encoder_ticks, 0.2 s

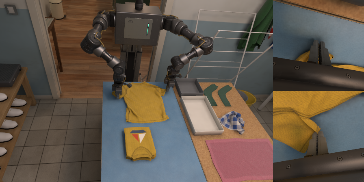R joints 92 16 -125 98 -55 -2 80, 498 -158 844, 0 0 -100, 100 0 0, 2. L joints 91 35 -124 117 -59 -14 78, 423 257 847, 0 0 -100, 100 0 0, 4. Torso joints 780. Base. Camera 1522 -244 1889, -71 16 -68, 11 99 11
3099,2233,622,3158,1419,2023,2959,2,3083,2447,639,3376,1377,1893,2931,4,780,0,0,2048

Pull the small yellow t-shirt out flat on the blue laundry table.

3081,2246,648,3149,1395,2020,2935,1,3084,2452,622,3359,1393,1897,2908,2,780,0,0,2048
